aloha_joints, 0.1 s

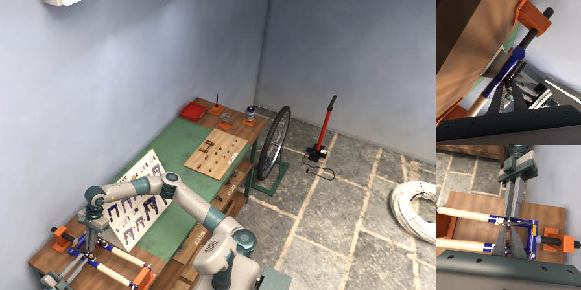R joints 95 17 -76 80 -79 88 -25, 664 27 126, 0 34 -94, 100 0 0, 11. L joints 71 46 -79 86 -10 50 42, 665 79 107, 1 -100 1, 72 1 69, 18. Torso joints 577. Base. Camera -181 647 1568, 31 -69 -66, -89 -46 6
[1.245, 0.795, -1.372, 1.496, -0.173, 0.881, 0.729, 0.14, 1.658, 0.304, -1.321, 1.402, -1.385, 1.541, -0.443, 0.08, 0.577, 0.000, 0.000, 0.000]

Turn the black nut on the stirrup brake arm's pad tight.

[1.259, 0.794, -1.393, 1.498, -0.164, 0.883, 0.792, 0.00, 1.658, 0.304, -1.321, 1.401, -1.385, 1.542, -0.443, 0.00, 0.577, 0.000, 0.000, 0.000]
